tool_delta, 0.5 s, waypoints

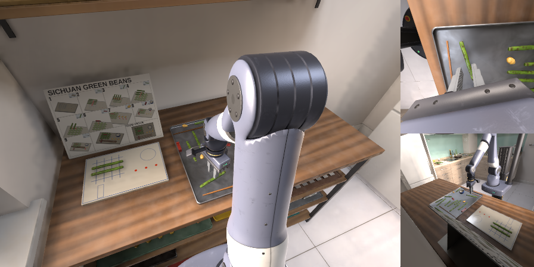R 50 611 421, 0 100 -1, -56 1 83, 23. Base. Camera 674, 0 70 72, 100 0 0

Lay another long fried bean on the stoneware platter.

R497501543 B500500500
